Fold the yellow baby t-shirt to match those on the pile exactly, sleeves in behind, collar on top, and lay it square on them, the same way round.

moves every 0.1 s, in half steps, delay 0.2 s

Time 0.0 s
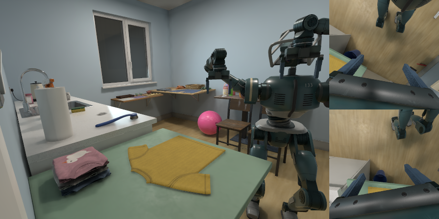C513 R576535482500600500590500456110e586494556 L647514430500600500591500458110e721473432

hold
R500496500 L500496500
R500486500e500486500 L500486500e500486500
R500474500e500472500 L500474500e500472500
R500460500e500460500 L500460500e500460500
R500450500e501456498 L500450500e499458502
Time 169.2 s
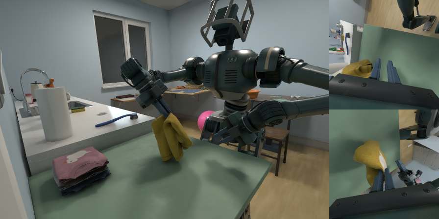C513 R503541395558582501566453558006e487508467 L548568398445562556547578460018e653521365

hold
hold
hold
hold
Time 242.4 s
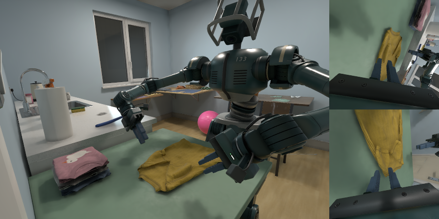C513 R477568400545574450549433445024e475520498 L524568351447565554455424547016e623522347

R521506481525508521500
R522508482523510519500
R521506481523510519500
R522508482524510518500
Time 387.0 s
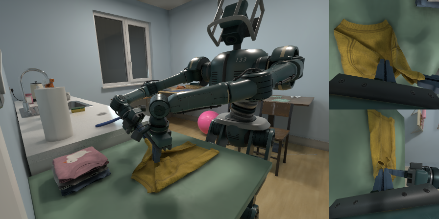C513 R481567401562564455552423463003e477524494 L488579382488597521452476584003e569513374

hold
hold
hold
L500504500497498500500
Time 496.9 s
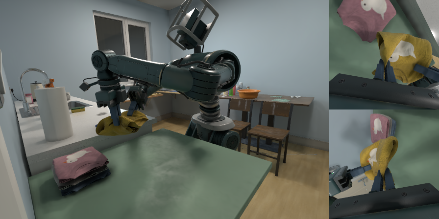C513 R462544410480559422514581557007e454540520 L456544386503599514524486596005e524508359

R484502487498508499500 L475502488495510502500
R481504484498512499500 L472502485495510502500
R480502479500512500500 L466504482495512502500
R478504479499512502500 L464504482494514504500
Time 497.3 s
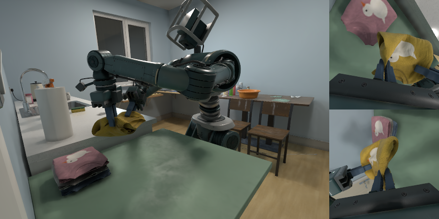C513 R459544408476558422517581556007e454540518 L452544384503599511529489595005e522507361

R476504480497512501500 L464504482492514503500
R476506480498514499500 L466504482492512503500
R476504478498514499500 L465506484492512503500
R476504478497514501500 L464506482494514504500
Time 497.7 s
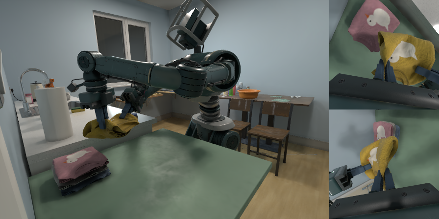C513 R455545403469558424521582554007e456540514 L445545381502600507538493592005e516506364

R476504478497512501500 L464504482494514504500
R476506478498512499500 L466504482492514503500
R475506477498512499500 L466506482492512503500
R474506479498514499500 L466508482492512503500
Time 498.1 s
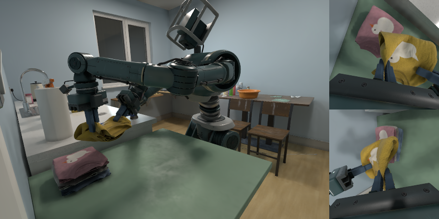C513 R450546399462556427526583550007e457540509 L438546377501600502546498589005e511505368

R474504479497514501500 L465506484493512506500
R476506478499512502500 L465506484493512508500
R475508475499512502500 L465508484493512506500
R473508476497514501500 L465510484491512505500
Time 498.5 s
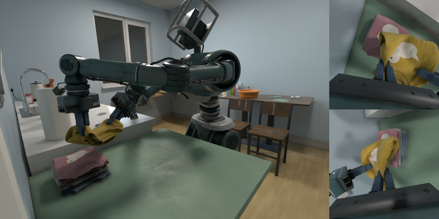C513 R444548394455556430530583547007e459540504 L431548373498600497554504584005e506503373

R472510478497514501500 L465510484491512505500
R475510477497512501500 L467510485493512506500
R475512477497512501500 L469510486493512506500
R476512478497512501500 L470512484493512508500
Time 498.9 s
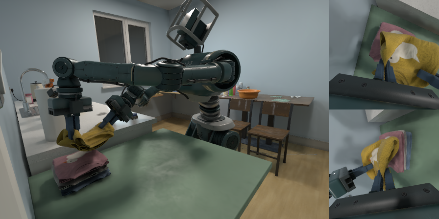C513 R439550389448554434534584543007e462539498 L424549370494599492561510579005e502503378

R478514479497512501500 L470514484491512507500
R481514482497508501500 L475516486491510505500
R484516485499506502500 L479516487493508506500
R487514489499506502500 L483516489495504507500
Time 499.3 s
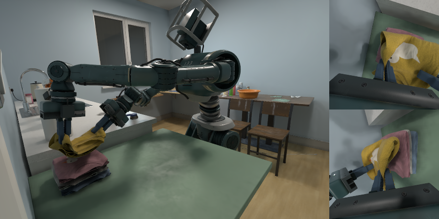C513 R434552384442553438536585539007e465538492 L417552366489599488567517573005e498503383

R494510489 L488514493496504505500
R496508494 L491508494
R497504497498502499500 L495504496497502501500
hold
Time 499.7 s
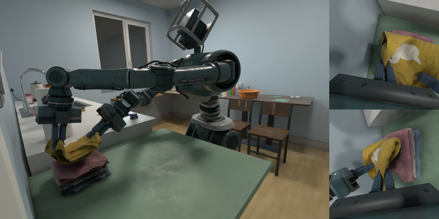C513 R431555382439552440537585537007e467537489 L414555364485598485569522569005e496504386

hold
R500500500
hold
hold
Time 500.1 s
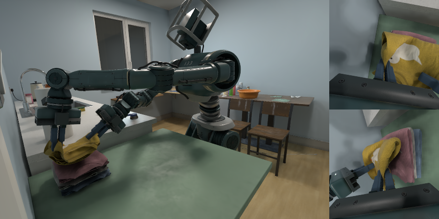C513 R431556381439552440537586536007e467537489 L413556364484597484569523568005e496504387

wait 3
L498500499
hold
R499500502 L499500502
R500502504 L499500504
R500504506 L500502506
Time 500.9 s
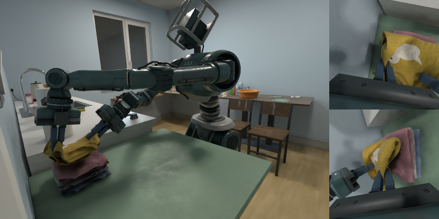C513 R431556381439552440537586536007e467537489 L413556364484597484569523568005e496504387

R499504508 L499504508503500499500
R498506510 L498506510
R499508513 L497508512503502499500
R500510511 L498510510
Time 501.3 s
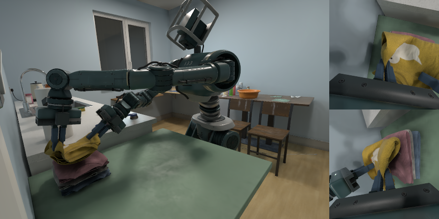C513 R430556382439552440537586536007e467538490 L413556365485598485569522569005e496504387

R499510508 L499510508503500499500
R500510506 L500510506
R500510506 L500512504503500499500
R501512503 L501514503
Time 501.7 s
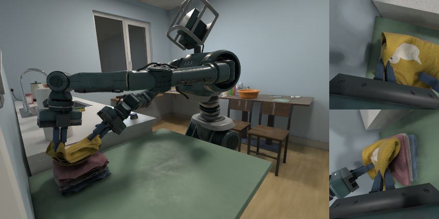C513 R430558385439552440537586536007e466540492 L413558367485598486570520569005e495505389

R502514501500500500500 L502514501501500498500
R502516501 L500514500501500498500
R502514501 L500514500
R503514499 L503512499501502498500
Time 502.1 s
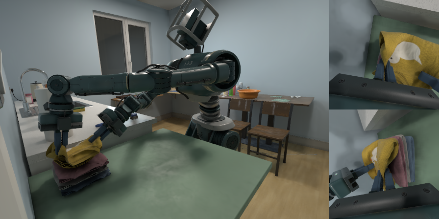C513 R431561385439552440537586536007e467541493 L413561368487598487570518569005e494506389

R503512497 L503512497
R503510497 L503510497
R504510495 L503510497
R507510494 L507510494
